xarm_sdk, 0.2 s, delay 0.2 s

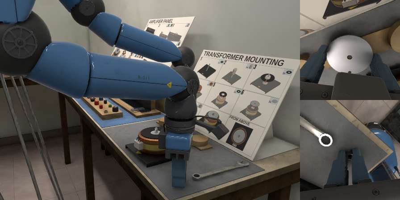R 367 -197 12, 0 0 -100, -68 -74 0, 13. L 551 51 32, 0 0 -100, -56 -83 0, 81. Base. Camera 37 -652 350, 47 84 -26, 87 -49 -1
right.set_servo_cartesian([366.8, -197.0, 12.3, 179.9, -0.1, -42.6])
right.set_gripper_position(115)
left.set_servo_cartesian([550.6, 51.3, 32.3, 179.9, 0.0, -34.2])
left.set_gripper_position(728)
base.move(0.0, 0.0, 0.0)

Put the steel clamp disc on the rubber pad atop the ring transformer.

right.set_servo_cartesian([367.2, -197.1, 17.0, 179.9, -0.1, -42.6])
right.set_gripper_position(90)
left.set_servo_cartesian([551.7, 50.8, 36.9, 179.9, 0.1, -34.2])
left.set_gripper_position(696)
base.move(0.0, 0.1, 0.0)
